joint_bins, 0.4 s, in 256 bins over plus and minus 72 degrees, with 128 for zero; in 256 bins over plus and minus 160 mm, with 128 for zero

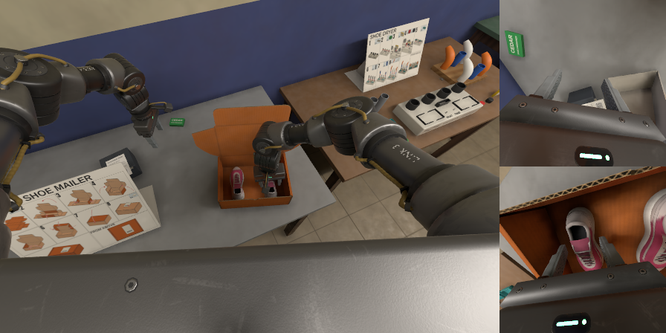R joints 65 1 -120 64 -59 -13 -24, 473 -103 51, 0 -12 -99, -2 99 -12, 60. L joints 83 21 -126 52 -55 17 35, 631 327 185, 0 0 -100, -100 6 0, 75. Torso joints 945. Base. Camera 116 -2 842, 48 -2 -87, -5 -100 0

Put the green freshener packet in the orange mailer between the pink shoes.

139 142 138 168 117 110 171 186 128 128 128 128 128 128 128 173 128 128 128 128
